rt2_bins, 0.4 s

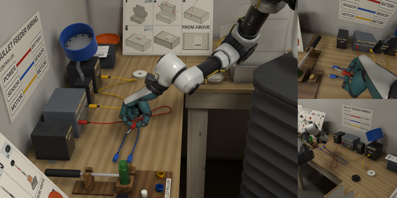R 361 -377 89, 28 26 -92, 49 -87 -10, 3, tips 18 34 106, 18 58 107, 7 45 63, -10 43 56, -22 42 51. Base. Camera 883 451 809, -49 -69 -53, -80 59 -4

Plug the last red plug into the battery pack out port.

0 150 117 128 136 131 73 254 128 128 128 128 128 128 128 128 128 128 128 128 128 128 128 128 128 128
